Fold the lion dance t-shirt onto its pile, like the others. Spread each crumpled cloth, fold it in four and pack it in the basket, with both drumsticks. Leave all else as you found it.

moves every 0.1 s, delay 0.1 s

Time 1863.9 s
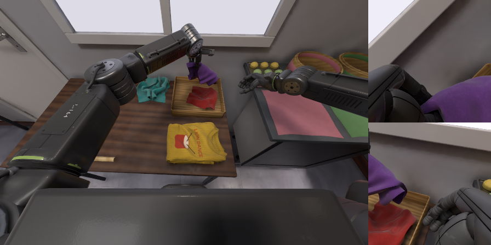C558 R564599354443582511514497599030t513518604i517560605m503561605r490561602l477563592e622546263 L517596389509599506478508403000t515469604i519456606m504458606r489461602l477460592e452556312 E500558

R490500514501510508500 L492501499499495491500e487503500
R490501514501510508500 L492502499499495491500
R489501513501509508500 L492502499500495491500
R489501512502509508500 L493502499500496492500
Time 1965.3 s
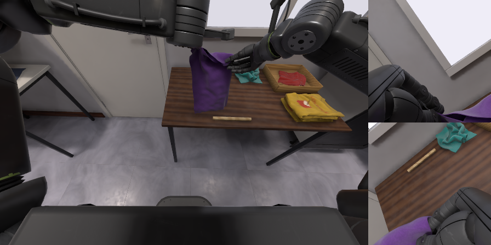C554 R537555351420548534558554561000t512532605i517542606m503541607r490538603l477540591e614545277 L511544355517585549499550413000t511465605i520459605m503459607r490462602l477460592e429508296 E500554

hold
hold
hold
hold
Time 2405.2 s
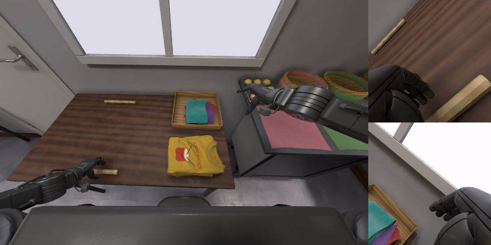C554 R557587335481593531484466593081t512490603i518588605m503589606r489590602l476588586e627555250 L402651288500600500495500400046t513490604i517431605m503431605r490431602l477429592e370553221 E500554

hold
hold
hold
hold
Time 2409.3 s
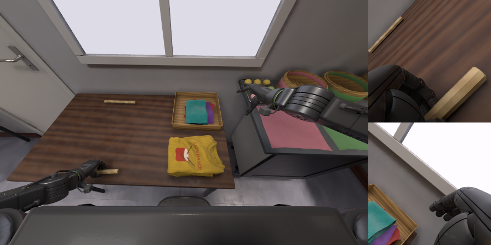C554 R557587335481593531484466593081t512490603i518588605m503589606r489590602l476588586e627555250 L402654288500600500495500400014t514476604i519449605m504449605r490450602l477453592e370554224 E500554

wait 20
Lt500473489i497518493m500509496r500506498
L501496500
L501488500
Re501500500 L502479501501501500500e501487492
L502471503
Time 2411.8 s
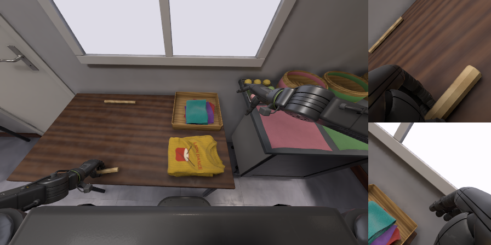C554 R557587335481593531484466593081t512490603i518588605m503589606r489590602l476588586e627555250 L402653288500600500495500400014t514476604i514449605m503450605r489452602l477453592e370554224 E500554

L503467505501502500500
L504467507500502500500
L506469510500504500500t499472488i502517493m501507496
L509471514500506500500
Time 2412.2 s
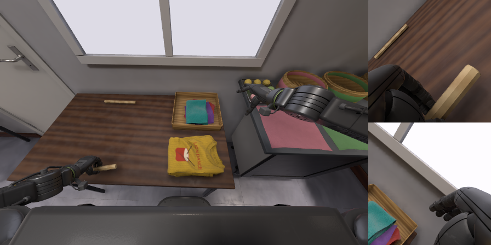C554 R557587335481593531484466593081t512490603i518588605m503589606r489590602l476588586e627555250 L403644289500600500493500400014t514476604i514449605m503450605r489453602l477453592e371549220 E500554

L511473519500509500500
L515474526500512500500
L518475532500515500500
L522476539500519500500
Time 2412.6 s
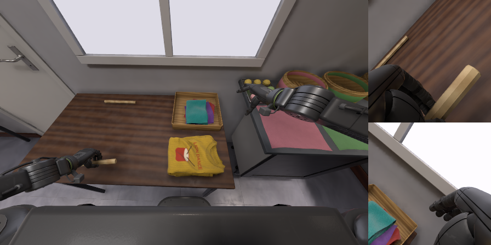C554 R557587335481593531484466593081t512490603i518588605m503589606r489590602l476588586e627555250 L405636294500600500486500401014t514476604i514449605m504450605r489453602l477453592e371545222 E500554

L525477544500522500500t498472488m500507497
L529478548501525500500
L532478549501527499500
L535478550501528499500
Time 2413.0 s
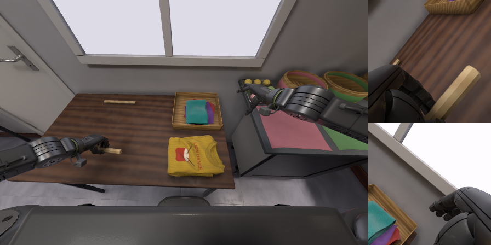C554 R557587335481593531484466593081t512490603i518588605m503589606r489590602l476588586e627555250 L411630305499600499468499405014t513476604i514449605m504450605r489453602l477453592e369547231 E500554

L536477549500527499500
L537477547500526499500
L539476544500525500500
L541476541500525500500e514528553
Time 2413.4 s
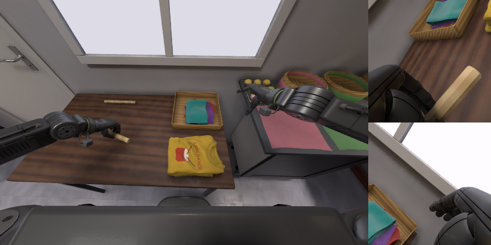C554 R557587335481593531484466593081t512490603i518588605m503589606r489590602l476588586e627555250 L423623322499600500441499419014t513476604i514449605m504450605r489452602l477453592e370557244 E500554

L544475539499524501500
L546475539499523502500
L548476538499523503500
L549477537499522504500t498472488i502518492
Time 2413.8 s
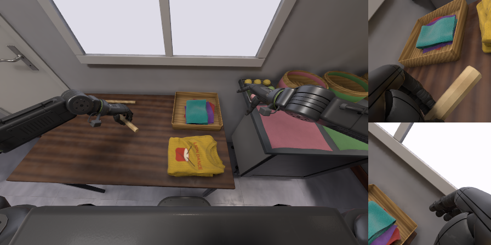C554 R557587335481593531484466593081t512490603i518588605m503589606r489590602l476588586e627555250 L433617333499600499424498435014t513476604i514449605m504450605r489452602l477453592e375565261 E500554

L550477536498522505500e540505564
L551478534498521505500e544500562
L551480533498520505500e548494560
L551482531499519505500e550491555
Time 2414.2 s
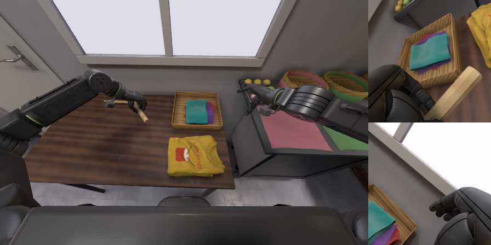C554 R557587335481593531484466593081t512490603i518588605m503589606r489590602l476588586e627555249 L450609346494600497410493457014t512476604i514449605m503450605r489452602l477453592e386568280 E500554

L550484529499518506500e551483550
L548486527500517506500e551476545
L546487525500516506500e551470540
L544489523500515505500e552470535
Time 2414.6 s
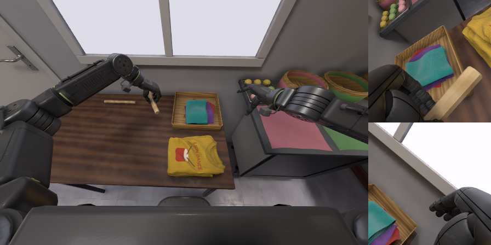C554 R557587335481593531484466593081t512490603i518588605m503589606r489590602l476588586e627555249 L465605355488599497404487475014t512476604i514449605m503450605r489452602l477453592e401565296 E500554

L542490521500514505500e553469531
Re500500502 L540491520500512505500e555470526
L538492518501511506500e555473521
R499499499 L536492516501510505500e554479517
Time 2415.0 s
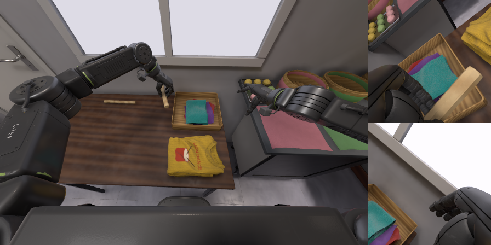C554 R557587335481593531484466593081t512490603i518588605m503589606r489590602l476588586e626555249 L478602362482598498402481491014t512476604i514449605m503450605r489452602l477453592e417555305 E500554

L533494514501509505500e553484513
L530495512501508504500e550490510
L524496509501507504500e544493507
L516497506
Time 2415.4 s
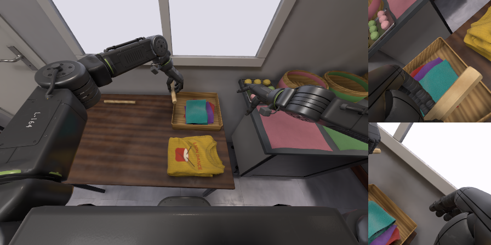C554 R557587335481593531484466593081t512490603i518588605m503589606r489590602l476588586e626555249 L488600367476597500403476501014t512476604i514449605m503450605r489452602l477453592e432549310 E500554

hold
L502498500
hold
hold
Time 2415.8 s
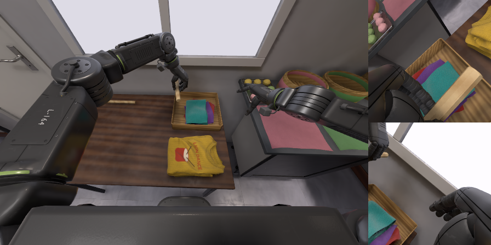C554 R557587335480593531484466593081t512490603i518588605m503589606r489590602l476588586e626555249 L492600369474597501404474504014t512476604i514449605m503450605r489452602l477453592e439548311 E500554

hold
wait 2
L498499499
L497499499t498472488i503519492m500506497
hold
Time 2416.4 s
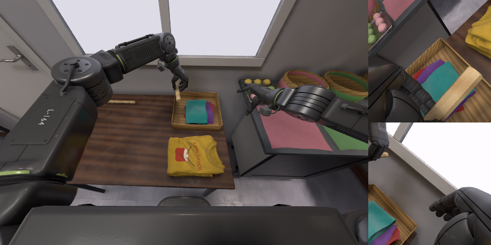C554 R557587335480593531484466593081t512490603i518588605m503589606r489590602l476588586e626555249 L492600369474597501404474504014t512476604i514449605m503450605r489452602l477453592e439548311 E500554

L498499498i501517493
Li497510497m500507498r501507497
Lt503471489i497508497m500506498
Lt504471489i498511496
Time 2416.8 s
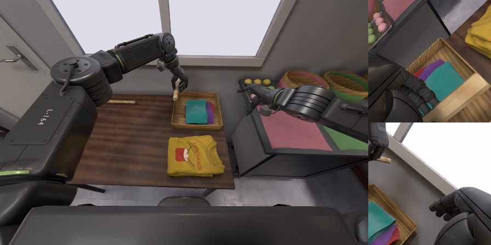C554 R557587335480593531484466593081t512490603i518588605m503589606r489590602l476588586e626555249 L492600369474597501404474504014t508477604i519450605m503449605r489449603l477453592e439548311 E500554

Lt504472489i499513495m501507497
R499501499 L499502499
R499507499e500507502 L499507499e503509500
R499515499e500516502 L499515499t504472489m500508497e503518500
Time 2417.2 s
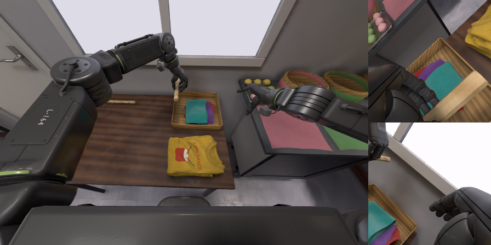C554 R557587335481593531484466593081t512490603i518588605m503589606r489590602l476588586e626555249 L492600369474597501404474504014t510476604i520450606m503449606r489449603l477453592e439548311 E500554

R499525499e500526502 L499524498e502527500
R499532499e500533502 L499532498e502533500
R499539499e500535502 L499539498e502537500
R499538499e500535502 L499539499t504472489m501507497e502538500
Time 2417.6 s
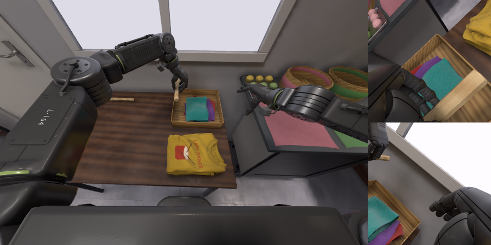C554 R557587335481593531484466593081t512490603i518588605m503589606r489590602l476588586e626553249 L492600369474597501404474504014t511476604i520450606m503449606r489450602l477453592e439547311 E500554

R499536499e500534502 L499536499e503536500
R499534499e500534502 L499533499e503535500
R499532498e500534502 L499532498e502534500
R499531498e500534502 L499531498t504471488i497514494e502534500
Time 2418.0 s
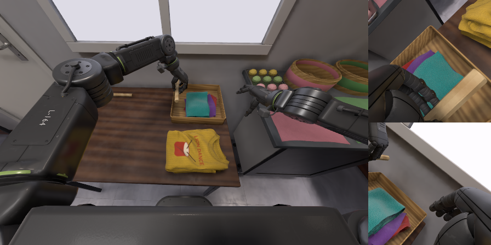C554 R557589335480593531484466593081t512490603i518588605m503589606r489590602l476588586e626555249 L492601369474597501404474504014t511476604i520449606m503449606r489450602l477453592e439549311 E500554

R499528498e500533502 L499528499e502532500
R499522499e500529502 L499522499e503526501
R499513499 Li498516494e503516500
hold
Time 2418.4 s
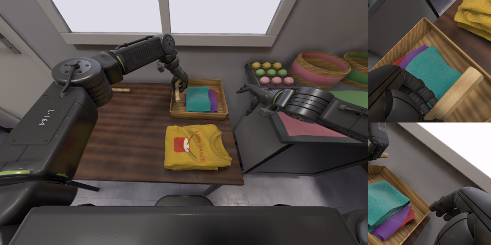C554 R557588335481593531484466593081t512490603i518588605m503589606r489590602l476588586e626554249 L492600369474597501404474504014t513476604i518448606m503449606r489451602l477453592e439548311 E500554

Lt503472489i499517493
hold
hold
hold
